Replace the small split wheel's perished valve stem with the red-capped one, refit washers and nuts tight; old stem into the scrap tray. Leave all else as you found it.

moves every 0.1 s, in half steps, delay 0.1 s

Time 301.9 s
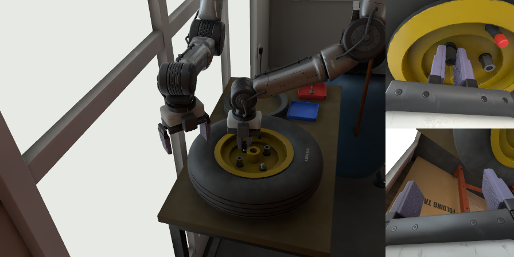C536 R480645435500600500591500541094e500609513 L521682473500600500594500467016e595602466

L502502504500622500500e485476471
L503502503500622500500
L503502503500620500500
L503502503500620500500e481474479
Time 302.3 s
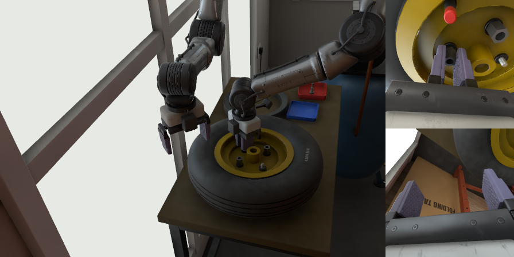C536 R479645435500600500591500541094e500609513 L521682473500600500535500406016e591597460

L503502503500622500500
L502502501500622500500
L502502501500622500500e480474483
L502502501500622500500
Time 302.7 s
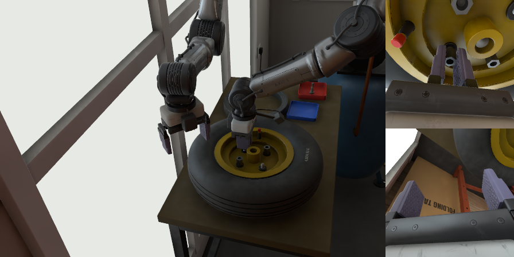C536 R479645435500600500591500541094e500609513 L521682473500600500452500412016e588592456

L503502500500622500500
L503502500500620500500
L500502500500622500500e490490497
L500502500500622500500
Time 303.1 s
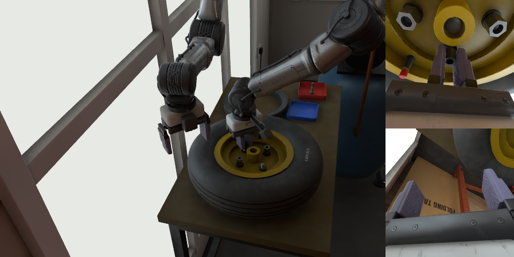C536 R480645435500600500591500541094e500609513 L521682473500600500405500469016e584587454

L500502500500622500500e499498502
L500502500500622500500e503502503
L500502500500622500500e503502503
L500502500500622500500e503504503
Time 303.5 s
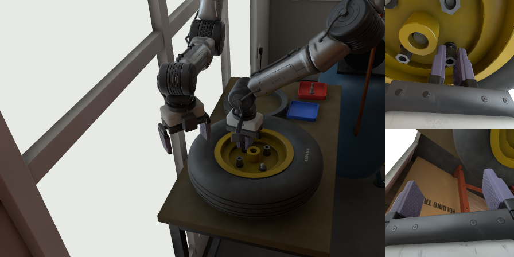C536 R480645435500600500591500541094e500609513 L521683473500600500421500561016e583586454

L499502502500622500500
L499502502500622500500
L499500502500614500500
L499500502500574500500
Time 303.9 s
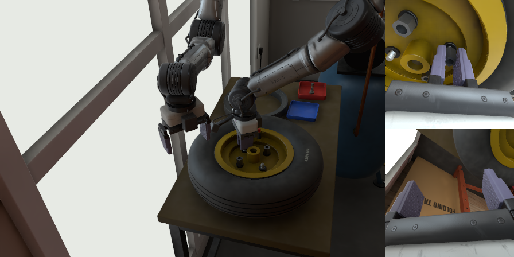C536 R480645435500600500591500541094e500609513 L521683473500600500496500600016e582585453

hold
hold
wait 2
L499500502500500500510
L499498502500500500508
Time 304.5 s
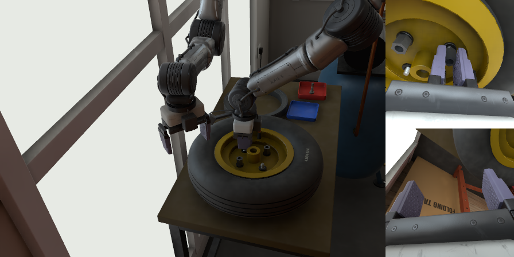C536 R480645435500600500591500541094e500609513 L521683473500600500528500596016e580584453

hold
hold
hold
L500500500
L501502498500492500500
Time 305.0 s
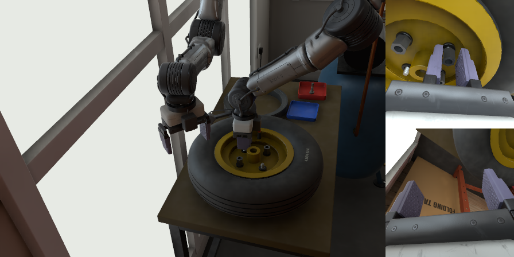C536 R480645435500600500591500541094e500609513 L521682473500600500528500596024e580584453

L500502500500450500500
L500500500500404500500
L502500501500380500500
L503500500500374500500
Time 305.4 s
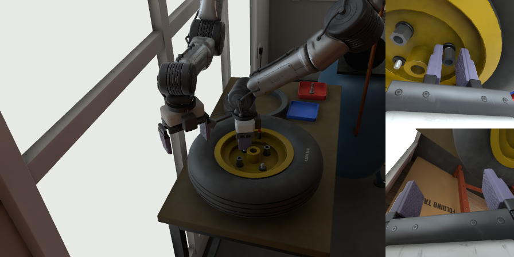C536 R480645435500600500591500541094e500609513 L521682473500600500495500600024e582586453

L502500501500374500500
L502500501500374500500e519522511
L499502504500374500500
L497500503500374500500
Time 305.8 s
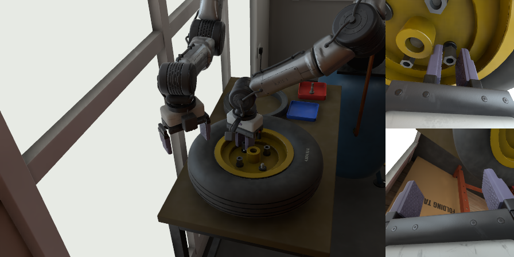C536 R480645435500600500591500541094e500609513 L521682473500600500419500559024e587591456

L499500502500372500500
L499500502500374500500
L497502500500374500500
L498502499500374500500e513522524
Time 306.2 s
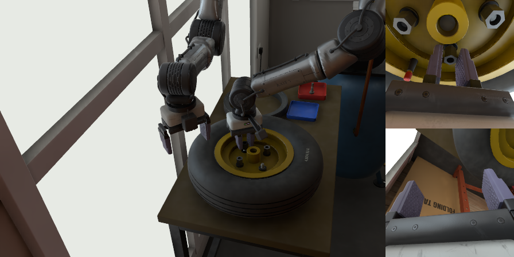C536 R480645435500600500591500541094e500609513 L521682473500600500404500473024e591596460

L500500497500374500500
L500500494500374500500
L501500498500374500500
L503500500500374500500
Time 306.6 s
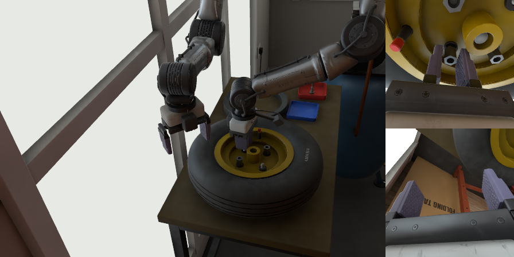C536 R480645435500600500591500541094e500609513 L521682473500600500461500408024e594601466

L503500500500374500500e513522534
L503502500500374500500
L502500501500374500500
L502500504500374500500
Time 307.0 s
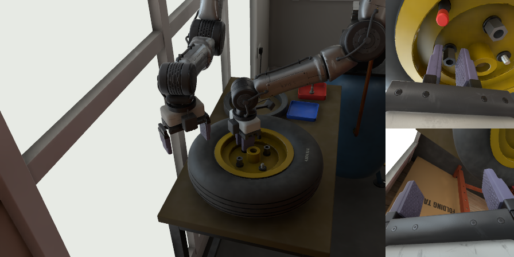C536 R480645435500600500591500541094e500609513 L521682473500600500548500412024e597606473

L499500504500374500500e502516544
L499500504500374500500
L497500500498376499500e497508531
L499500502498378499500e495502512
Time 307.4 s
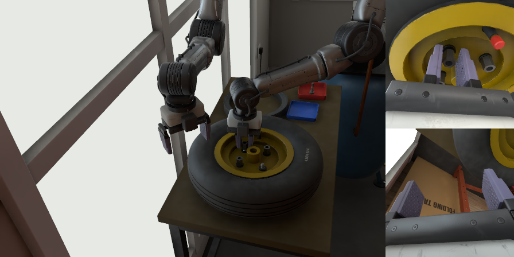C536 R480645435500600500591500541094e500609513 L521682473500600500598500483024e598610483

L497500497500380500500e497498497
L498500496500380500500e499498492
L500500497500380500500e500500500
L503500497500382500476e502502507
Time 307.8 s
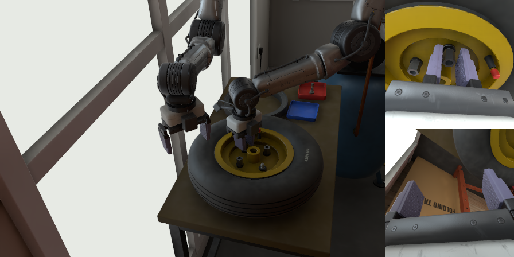C536 R480645435500600500591500541094e500609513 L521682473500600500577500564024e597610484

L503500500500414500500
L503500500500460500500
L500500500500490500500
L500500500
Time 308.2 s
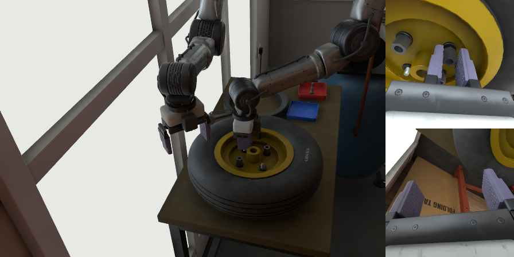C536 R480645435500600500591500541094e500609513 L521682473500600500528500596018e598610486

hold
L499500502500502500500
L499500502500536500500e503496479
L499500502500584500500
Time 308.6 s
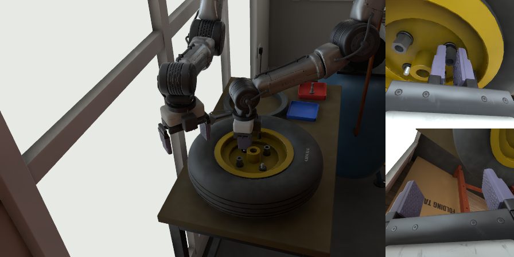C536 R480645435500600500591500541094e500609513 L521682473500600500529500596016e598610486

L499500502500618500500
L499500502500626500500e499482452
L500500503500626500500
L500500503500626500500
